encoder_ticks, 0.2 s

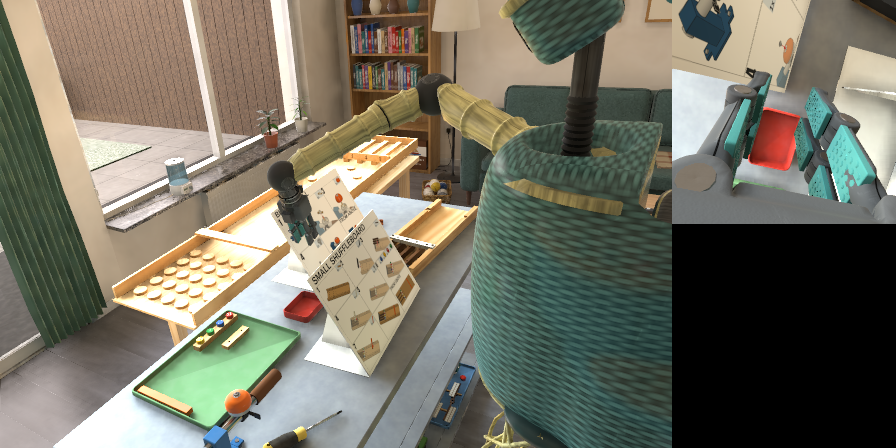R joints 106 33 60 93 91 83 142, 811 -208 218, 2 -31 -95, -100 -9 0, 34. Torso joints 775. Base. Camera -88 845 928, 53 -72 -44, -82 -56 -8
3254,2426,2736,3106,3086,2998,3658,34,775,0,0,2048

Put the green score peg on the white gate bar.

3240,2342,2740,3066,3062,3008,3626,34,774,0,0,2048
